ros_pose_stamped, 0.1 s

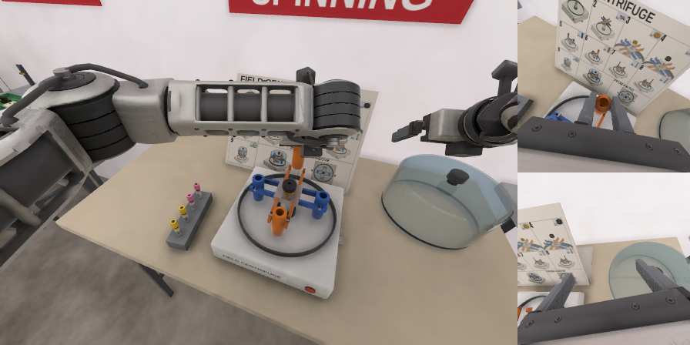R 483 -372 237, 70 -14 -70, -21 -98 0, 110. L 506 -107 222, 71 -3 -71, -5 -100 0, 26. Base. Head -1 44. Camera 122 -2 491, 72 -2 -69, -2 -100 0
right_pose: {position: {x: 0.4831, y: -0.3715, z: 0.2372}, orientation: {x: 0.918, y: -0.097, z: 0.383, w: 0.038}}
right_gripper: {position: 0.1100}
left_pose: {position: {x: 0.5058, y: -0.1065, z: 0.2224}, orientation: {x: 0.924, y: -0.022, z: 0.382, w: 0.008}}
left_gripper: {position: 0.0263}
base: {forward: 0.0000, left: 0.0000, turn_left: 0.000}
head: {pan: -0.024, tilt: 0.760}

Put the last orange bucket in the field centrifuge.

right_pose: {position: {x: 0.4831, y: -0.3715, z: 0.2373}, orientation: {x: 0.918, y: -0.097, z: 0.383, w: 0.038}}
left_pose: {position: {x: 0.5057, y: -0.1066, z: 0.2123}, orientation: {x: 0.922, y: -0.024, z: 0.386, w: 0.004}}
left_gripper: {position: 0.0000}
base: {forward: -0.0001, left: 0.0000, turn_left: 0.000}
head: {pan: -0.022, tilt: 0.758}
